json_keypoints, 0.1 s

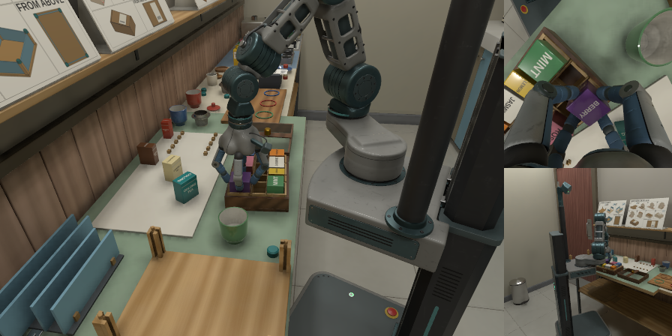R 364 137 83, 4 1 -100, 88 47 4, 49, tips 0 -33 158, 32 0 157, 0 35 158, -31 0 157. Base. Camera -85 760 600, 47 -70 -54, -84 -54 -2
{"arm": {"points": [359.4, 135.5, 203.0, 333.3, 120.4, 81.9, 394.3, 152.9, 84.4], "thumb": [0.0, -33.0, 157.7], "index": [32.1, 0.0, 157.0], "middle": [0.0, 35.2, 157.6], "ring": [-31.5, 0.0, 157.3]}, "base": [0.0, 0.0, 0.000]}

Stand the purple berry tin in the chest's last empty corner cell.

{"arm": {"points": [359.3, 135.4, 197.9, 339.7, 123.9, 77.0, 387.9, 149.5, 79.1], "thumb": [0.0, -21.4, 153.9], "index": [19.9, 0.0, 152.7], "middle": [0.0, 19.2, 151.9], "ring": [-18.2, 0.0, 151.8]}}
